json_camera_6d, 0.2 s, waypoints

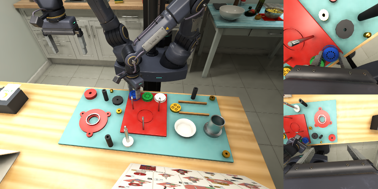R -281 -173 612, 3 68 73, -99 -6 10, 110. L -38 -7 806, 3 68 73, -61 -57 55, 52. Base. Camera 1495, -3 -68 -73
{"right": {"position": [-0.281, -0.173, 0.612], "rotation": [-0.109, 0.729, -0.676, -0.994, -0.059, 0.097], "gripper": 0.110}, "left": {"position": [-0.038, -0.007, 0.806], "rotation": [-0.793, 0.463, -0.396, -0.608, -0.571, 0.552], "gripper": 0.052}, "base": [0.000, 0.000, 0.000]}

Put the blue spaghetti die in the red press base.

{"right": {"position": [-0.281, -0.173, 0.612], "rotation": [-0.109, 0.729, -0.676, -0.994, -0.059, 0.096], "gripper": 0.110}, "left": {"position": [-0.035, -0.003, 0.807], "rotation": [-0.793, 0.463, -0.396, -0.608, -0.571, 0.552], "gripper": 0.041}, "base": [0.000, 0.000, 0.000]}
